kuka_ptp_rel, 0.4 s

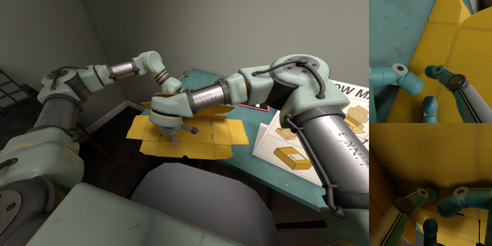R joints 102 -10 -101 107 -139 94 126, 403 173 18, 44 17 -88, -79 54 -28, 9, tips 0 1 147, 16 9 108, -16 9 108. L joints 88 48 -87 91 -74 81 -89, 503 131 68, -13 -71 -69, -14 -67 73, 9, tips 0 0 147, 16 -9 108, -16 -10 108. Torso joints 249. Base. Head 17 49. Camera 97 23 442, 63 19 -75, 30 -96 0

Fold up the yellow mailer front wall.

R: PTP_REL {A1 -0.09, A2 -0.07, A3 -0.14, A4 0.14, A5 -0.21, A6 0.02, A7 0.25}
R: GRIP(12.3)
L: PTP_REL {A1 -0.47, A2 0.19, A3 0.30, A4 2.15, A5 -1.71, A6 -0.14, A7 2.17}
L: SET_middle({middle_x -0.1, middle_y 1.1, middle_z -0.2})
SET_torso({t1 1.6})
